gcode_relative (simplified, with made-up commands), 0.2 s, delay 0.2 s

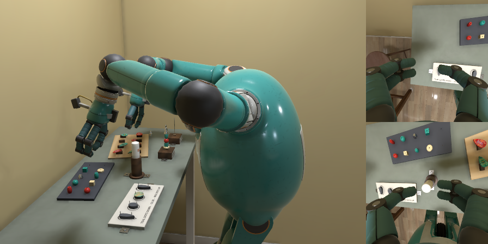R 392 46 187, 24 18 -95, 3 -98 -18, 37, tips 0 -28 130, 12 26 131, -12 27 131. L 388 399 233, 30 14 -94, 1 -99 -14, 40, tips 0 29 130, 12 -28 131, -12 -28 131. Base. Camera -1 1184 577, 16 -94 -30, -99 -17 -1

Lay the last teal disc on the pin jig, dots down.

T1 G91 G1 X21.7 Y-49.5 Z3.4 A-2.7 B-1.3 C1.8 S37.5
T2 G91 G1 X0.0 Y0.0 Z0.0 A0.0 B0.0 C0.0 S39.9
